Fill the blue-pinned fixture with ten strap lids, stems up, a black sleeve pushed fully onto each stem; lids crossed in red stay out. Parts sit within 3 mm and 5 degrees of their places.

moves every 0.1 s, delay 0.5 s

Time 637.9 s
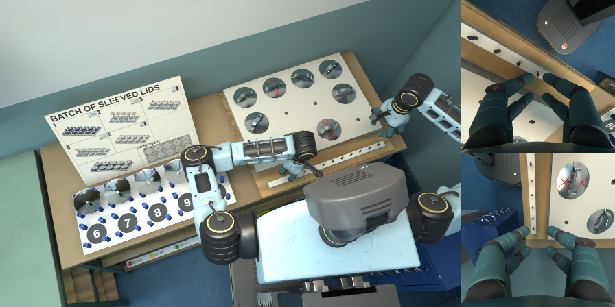C569 R622762374500600500465500594025t519479631i519521631m481520631r481479631e675717319 L554795347500600500437500423013t519514631i519485631m481485631r481515631e478745333

L499500499t500495500i500505500m500505500r500495500
hold
Lt500495500i500506500r500495500
Lt500495500i500506500m500505500r500495500
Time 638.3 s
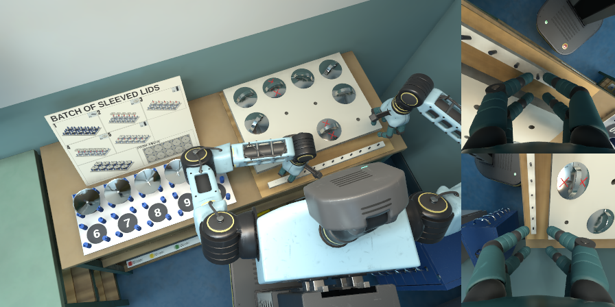C569 R622762374500600500465500594025t519479631i519521631m481520631r481479631e675717319 L554798347500600500437500423013t519514631i519485631m481485631r481515631e478746333

Lt500495500i500506500m500505500r500495500
Lt500501500i500500499r500495500
Lt500498499i500504498m500501499r500499499
Lt500493497i500511495m500507497r500493496
Lt500488495i500518492m500514493r500486492
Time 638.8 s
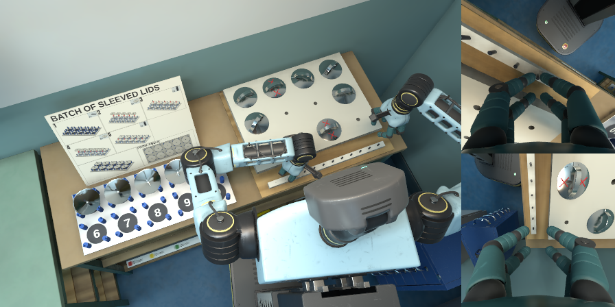C569 R622762374500600500465500594025t519479631i519521631m481520631r481479631e675717319 L554798347500600500437500423004t519510631i519490631m481489631r481510631e478746333

Lt500486493i500522489m500518490r500482490
Lm500517491
hold
hold
